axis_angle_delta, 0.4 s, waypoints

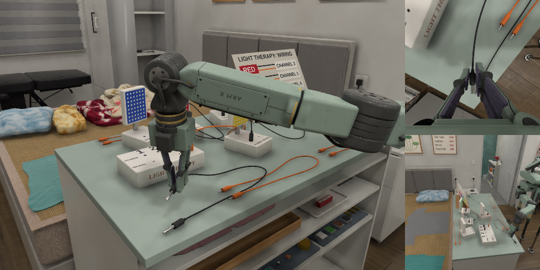R 585 561 921, 7 -11 -99, -84 -55 0, 12. Base. Camera 51 897 1272, 74 -57 -36, -61 -80 1

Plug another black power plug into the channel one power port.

position: 3.3 0.1 2.9; rotation: -0.32 -0.30 0.90 26.6; gripper: 0.0
